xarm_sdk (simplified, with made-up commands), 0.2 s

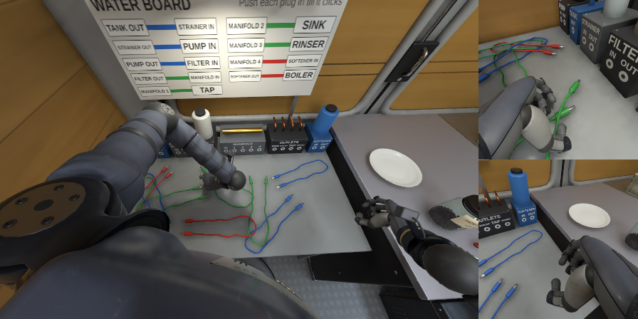R 420 -240 203, 18 47 -86, 93 -36 0, 14, tips 17 26 107, 17 67 107, 6 44 74, -10 40 66, -22 39 60. L 410 298 27, 44 22 -87, 46 -89 0, 25, tips 16 -19 107, 16 -75 108, 6 -43 74, -10 -40 66, -21 -39 60. Base. Head 25 54. Camera 117 31 701, 53 25 -81, 42 -91 0
right.set_servo_cartesian([419.8, -240.4, 203.5, 179.9, -30.1, 68.9])
right.set_gripper_position(124)
right.move_thumb(17.0, 26.3, 106.8)
right.move_index(17.4, 67.2, 107.5)
right.move_middle(6.2, 43.6, 74.3)
right.move_ring(-9.7, 40.4, 66.2)
right.move_little(-21.5, 39.1, 59.9)
left.set_servo_cartesian([409.9, 298.5, 27.4, 179.7, -29.6, 27.6])
left.set_gripper_position(221)
left.move_thumb(16.2, -19.0, 106.5)
left.move_index(16.3, -74.6, 107.7)
left.move_middle(6.4, -43.5, 74.3)
left.move_ring(-9.7, -40.0, 65.7)
left.move_little(-21.3, -39.3, 59.7)
base.move(0.0, 0.0, 0.0)
head.move(24.8, 54.3)

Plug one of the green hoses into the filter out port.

right.set_servo_cartesian([419.5, -240.7, 203.6, 179.9, -30.1, 68.9])
right.set_gripper_position(123)
right.move_thumb(17.3, 26.4, 106.5)
right.move_index(17.2, 66.9, 107.6)
right.move_middle(6.2, 43.9, 74.6)
right.move_ring(-10.5, 40.5, 66.2)
right.move_little(-20.8, 39.1, 59.8)
left.set_servo_cartesian([395.3, 291.7, 56.6, 179.7, -29.5, 27.7])
left.set_gripper_position(171)
left.move_thumb(17.2, -22.5, 106.0)
left.move_index(17.3, -70.0, 107.2)
left.move_middle(5.7, -43.2, 73.9)
left.move_ring(-9.8, -40.8, 65.2)
left.move_little(-21.0, -39.1, 59.1)
head.move(24.7, 54.3)
